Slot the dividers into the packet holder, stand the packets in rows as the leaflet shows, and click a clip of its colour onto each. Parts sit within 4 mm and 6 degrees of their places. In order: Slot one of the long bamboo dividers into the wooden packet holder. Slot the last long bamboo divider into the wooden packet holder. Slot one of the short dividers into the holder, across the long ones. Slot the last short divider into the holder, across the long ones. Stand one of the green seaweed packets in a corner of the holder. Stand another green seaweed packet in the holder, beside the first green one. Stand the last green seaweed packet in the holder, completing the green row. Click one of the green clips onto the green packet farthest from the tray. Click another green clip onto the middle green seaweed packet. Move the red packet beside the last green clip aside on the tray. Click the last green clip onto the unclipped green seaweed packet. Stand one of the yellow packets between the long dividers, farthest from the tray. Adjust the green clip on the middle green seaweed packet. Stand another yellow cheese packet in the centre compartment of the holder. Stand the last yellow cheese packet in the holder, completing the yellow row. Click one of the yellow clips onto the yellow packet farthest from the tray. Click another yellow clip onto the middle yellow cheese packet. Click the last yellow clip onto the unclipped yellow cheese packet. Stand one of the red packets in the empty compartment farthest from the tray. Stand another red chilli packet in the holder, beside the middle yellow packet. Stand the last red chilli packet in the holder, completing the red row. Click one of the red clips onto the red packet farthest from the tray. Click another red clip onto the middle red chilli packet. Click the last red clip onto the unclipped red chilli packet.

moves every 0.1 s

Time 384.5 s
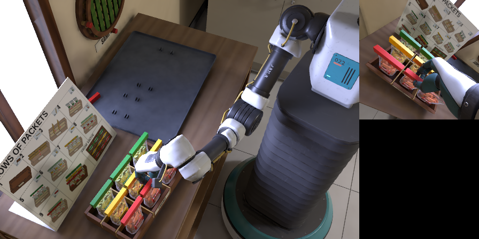C555 R477774384508599488409512539008t517538625i522561624m505559621r490540566l478539559e552751430

R502492499
R502488500
R502488500
hold
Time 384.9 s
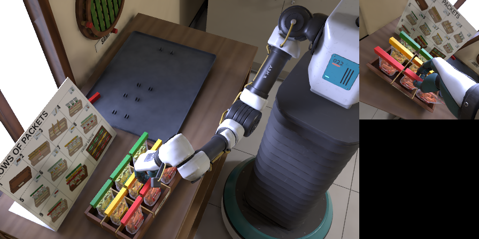C555 R477772384509599489409513539008t517538625i522562624m505560621r490540566l478539559e552750429

hold
hold
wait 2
R502501500499501501500
R502504500497501502500
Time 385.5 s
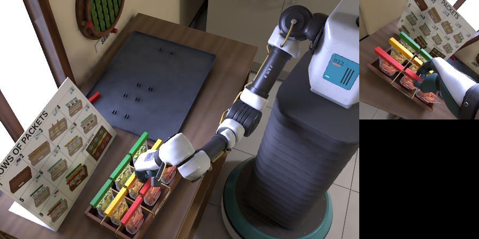C555 R477772384509599489409513539008t517538625i522562624m505560621r490540566l478539559e552750429

R502507500
R502507500499500501500
hold
R502501500
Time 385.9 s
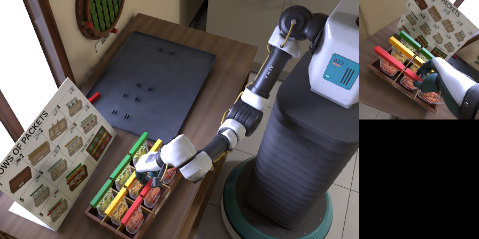C555 R477774383507599486409512540008t517538625i522562624m505560621r490540566l478539559e553752430

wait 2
Rt500514495i499494498m500494497
Rt500501500i500499500m500499500
Rt500498500i500502500m500502500
Rt500496500i500504500m500504500
Rt499486499i500511501m500511502
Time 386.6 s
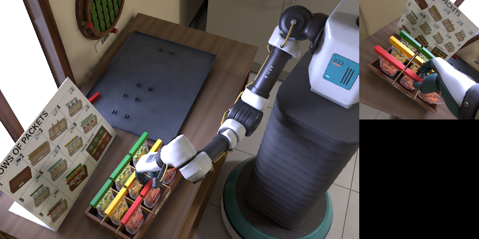C555 R477775383507599486409512539013t517535625i522564624m505562621r490540566l478539559e553752431

R502497500t498485499i501512501m501513503
R502485501t498490499i501505501m501508503
R501471502t499497500i501498500m501501502
R496458507500500501500t499501500m501497501
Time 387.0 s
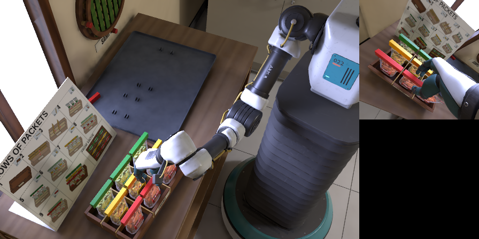C555 R477770384507599486409512539036t515522624i523572625m506573625r490540566l478539559e552751430

R491453514500500502500
R482459527500500503500m500499500
R475469539501499503500
R470478546501499504500
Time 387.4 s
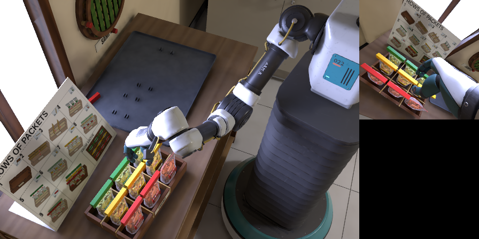C555 R469753396503599487408508539032t515523624i523570625m506570625r490540566l478539559e544747433

R469482548501499505500
R470485548501500505500
R470485548501500505500
R470485547501500505500
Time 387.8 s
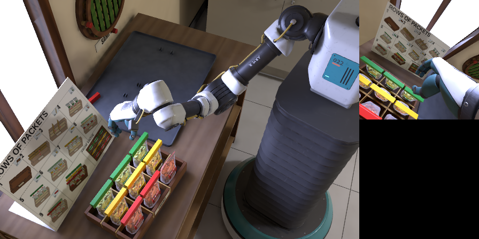C555 R456748415497599488408502538032t515523624i523570625m506570625r490540566l478539559e533747449

R469486547501499505500
R469485547500499505500
R470485548500499505500
R470485548500500505500
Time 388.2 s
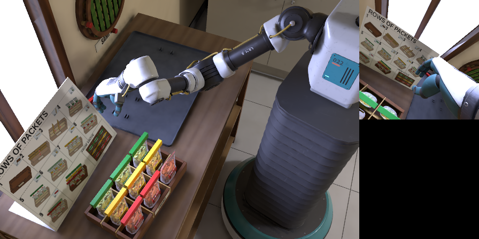C555 R442743434490599489407495537032t515523624i523570625m506570625r490540566l478539559e524743469

R470485547501500505500
R469485547501500505500
R470485547500499505500
R470485548500499505500
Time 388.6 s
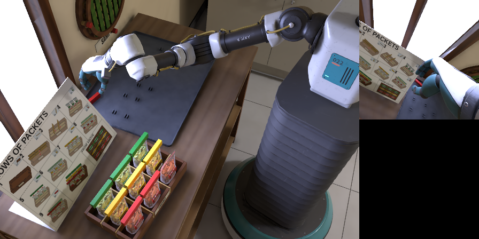C555 R429738454484598489407489536032t515523624i523570625m506570625r490540566l478539559e519733489

R470486548500500505500
R469491548501500505500
R471499545501499505500
R477519535500499504500
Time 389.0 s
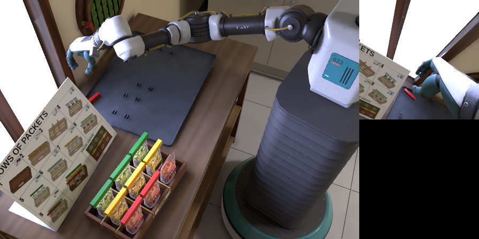C555 R418736470479597490408484536032t515523624i523570625m506570625r490540566l478539559e517722504

R486538523500500503500
R494551511
R499551504
R502543499
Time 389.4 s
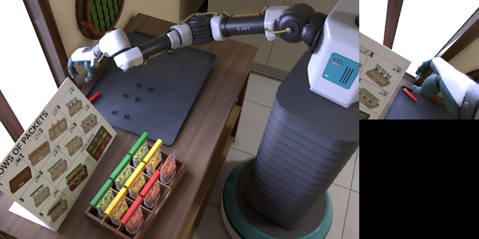C555 R413756477477597490408482535032t515523624i523570625m506570625r490540566l478539559e520726507

R502532499
R502517500
R502505500
hold
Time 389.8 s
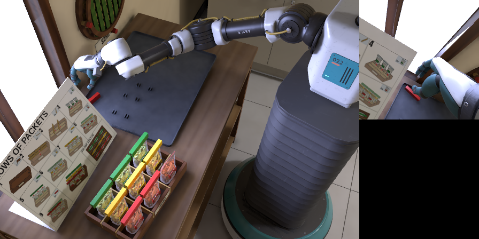C555 R413763477477597490408482535032t515523624i523570625m506570625r490540566l478539559e522730506

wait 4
R502497499
hold
hold
hold
B501500499
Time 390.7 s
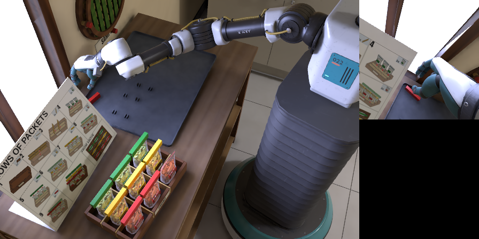C555 R413763476477597490408482535032t515523624i523570625m506570625r490540566l478539559e522730506

B507502491
R501498500 B518506477
B529510464
B535511456
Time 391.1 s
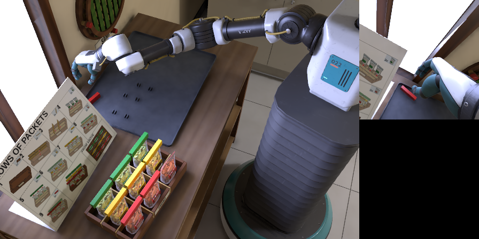C555 R413762484476597491411482541032t515523624i523570625m506570625r490540566l478539559e523731505

B534511458
B528509466
B515505481
hold
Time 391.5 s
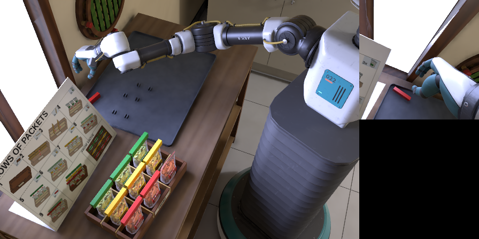C555 R412763490476597494415482549032t515523624i523570625m506570625r490540566l478539559e525730504

hold
hold
hold
hold
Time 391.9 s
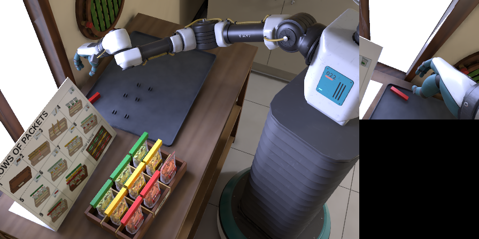C555 R413762493475597494415482549032t515523624i523570625m506570625r490540566l478539559e525730504

hold
hold
hold
hold
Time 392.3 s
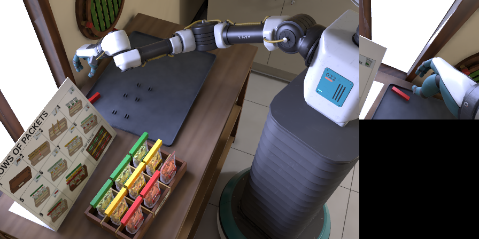C555 R413763492476597494415482549032t515523624i523570625m506570625r490540566l478539559e525731504

hold
R502509499
R501522499
R501537500
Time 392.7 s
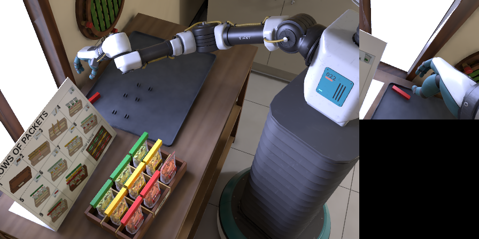C555 R413767492476597494415482549032t515523624i523570625m506570625r490540566l478539559e525733502

R500544500
R501548500
R501544499
R502537499
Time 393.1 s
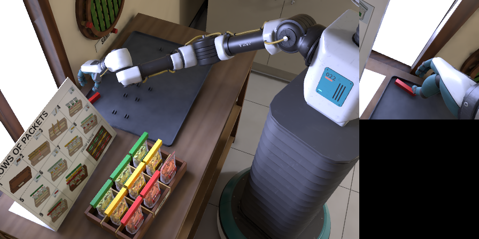C555 R412786492476597494415482549032t515523624i523570625m506570625r490540566l478539559e527741494

R501527499
R501514500
hold
hold
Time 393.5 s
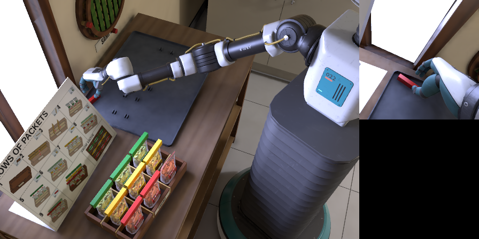C555 R412794492476597494415482549032t515523624i523570625m506570625r490540566l478539559e526743489

hold
hold
R502505500500499500500t500504500i500497500m500497500
R502512500t501507499
R502517499t500503500
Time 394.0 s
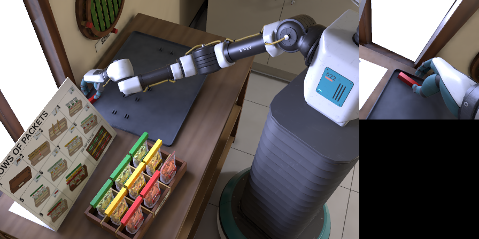C555 R412797492476597493414482548025t515527624i523568625m506568625r490540566l478539559e526744488

R502515499t501508498i500497499m500497499r500500499l501500499
R502515499t500498500i500501500m501500500r500500501l501500500
R502513499t500505499i500498500m500497499r500500499l500500499
R502507500t500509498i500495499m500495499r500500497l500500498
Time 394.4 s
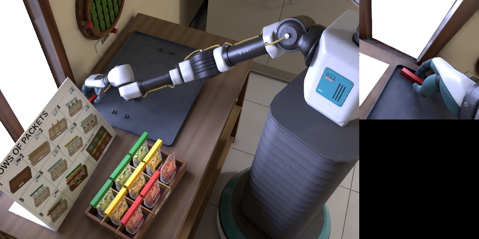C555 R412804492476597493414482548020t515531623i523566625m506565624r490540565l479539559e525745482

Rl501500497
Rt500494502i500502501m500503502r500500502l500500501
Rt500489503i500505502m500505502r500500502
Rt500489502m500505501r500500502
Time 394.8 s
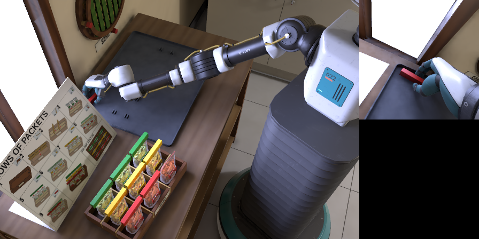C555 R412804492476597493414482548024t515528625i523567626m506567626r490540565l479539559e525744482

Rt500496500i500501500m500502500r500500501
hold
Rt500501500
R503497500
hold
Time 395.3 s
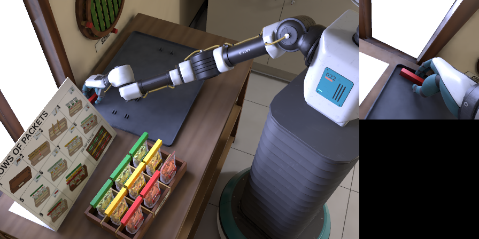C555 R412804492476597493414482548026t515526624i523567625m506568625r490540566l478539559e525745482

hold
hold
Rt500508500i498494500m498493500
Rt502518498i498488497m498488495
Rt502519497i498487496m499488495
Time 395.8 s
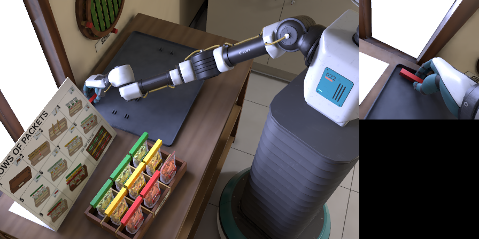C555 R412804492476597493414482548010t516535624i522560624m504560623r490540566l478539559e525745482

Rt502517496i499487495m500488494
Rt503524492i499488495m500488494
Rt503527490i499488495m500488494
Rt502528489m501489493
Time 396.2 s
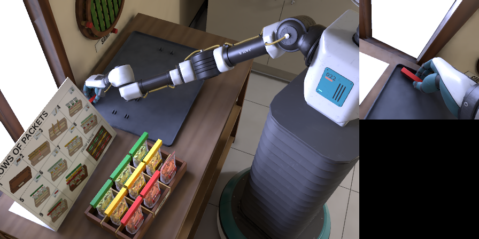C555 R412804492476597493414482548008t517535625i521559624m503557622r490540566l478539559e525745482

hold
Rt501527489i499487495
hold
hold
R502487500
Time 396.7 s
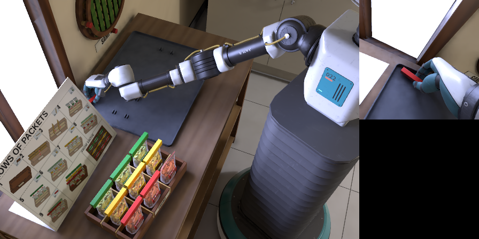C555 R412804492476597493414482548008t517535625i521559624m504557622r490540566l478539559e525745482

R502476500
R501464501
R502457500
R502449500
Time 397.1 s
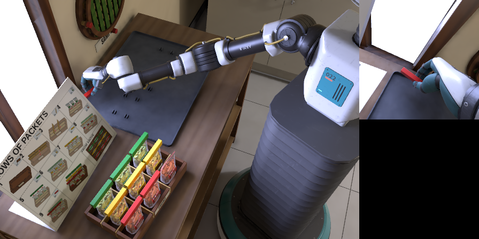C555 R412790492475597494414482548008t517535625i521559624m504557621r490540566l478539559e527743491

R502445499
R502446500
R501450500
R501459500
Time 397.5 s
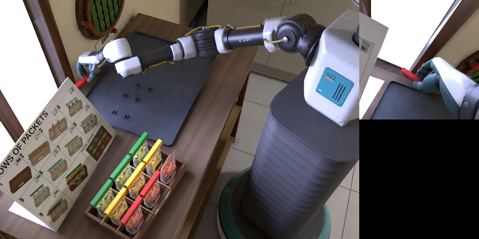C555 R412770493475597494414481548008t517535625i521559624m504557621r490540566l478539559e526735501

R501468499
R502481499
hold
hold
hold
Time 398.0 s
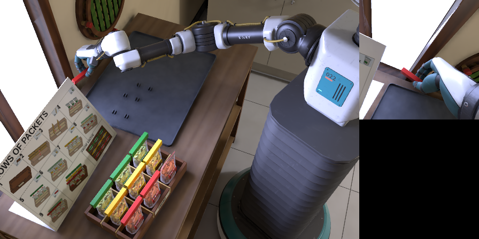C555 R412764492476597493414482548008t517535625i521559624m504557621r490540566l478539559e525731503

hold
hold
hold
R501499500
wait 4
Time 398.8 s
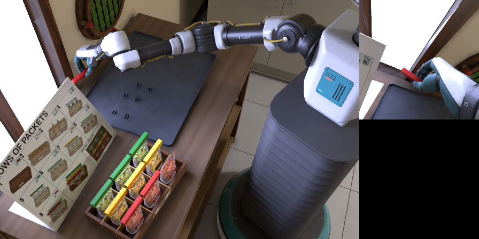C555 R412764492476597493414482548008t517535625i521559624m504557621r490540566l478539559e525731503

B494498504
B484495511
B472491519
B462488525
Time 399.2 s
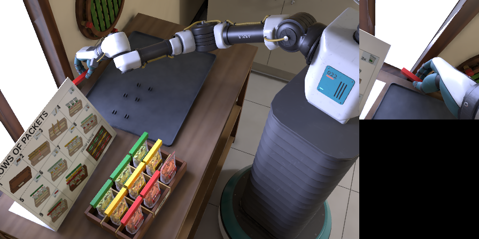C555 R413765491476597493413482546008t517535625i521559624m504557621r490540566l478539559e526731506

B456485529
B454484531
B455485529
B460487526
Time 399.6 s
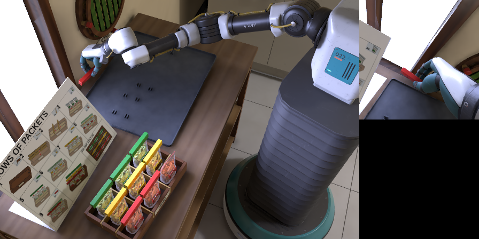C555 R418764492477597491409482538008t517535625i521559624m504557621r490540566l478539559e528731515

B469489521
B480493515
R500499496 B491497507
hold
